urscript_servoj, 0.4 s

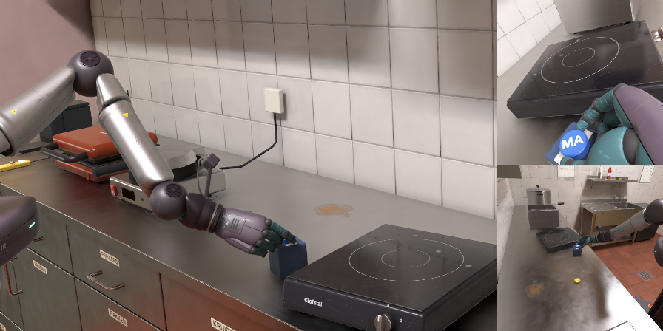R joints -54 68 -52 108 -9 -43 124, 652 161 81, 52 64 -56, 78 -63 1, 21, tips 16 23 125, 15 71 125, 6 45 62, -10 43 56, -22 42 51. Torso joints 772. Camera 929 -1368 648, -21 94 -26, 98 19 -9
servoj([-0.9445, 1.1943, -0.9026, 1.8818, -0.1587, -0.7592, 2.1627])
rq_move(201)
set_thumb([0.016, 0.023, 0.125])
set_index([0.015, 0.071, 0.125])
set_middle([0.006, 0.045, 0.062])
set_ring([-0.010, 0.043, 0.056])
set_little([-0.022, 0.042, 0.051])
set_torso([0.772])

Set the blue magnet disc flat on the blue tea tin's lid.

servoj([-0.9656, 1.1163, -0.9359, 1.9167, -0.2272, -0.7333, 2.1801])
rq_move(152)
set_thumb([0.015, 0.010, 0.125])
set_index([0.015, 0.084, 0.125])
set_middle([0.006, 0.044, 0.071])
set_ring([-0.010, 0.042, 0.062])
set_little([-0.021, 0.039, 0.058])
